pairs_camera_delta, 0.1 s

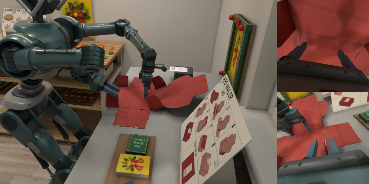R -107 0 1192, 87 48 11, -14 46 -88, 36. L 49 -2 1323, -2 89 45, -16 44 -88, 104. Base. Camera 1408, 2 -89 -45

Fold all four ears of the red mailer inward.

R: position x=+1 y=+34 z=+17 rotation rx=-0.1 ry=-0.1 rz=+0.0 | L: position x=+0 y=+18 z=+10 rotation rx=+0.0 ry=+0.0 rz=+0.1 | base forward=+0 left=+0 turn_left=+0.0
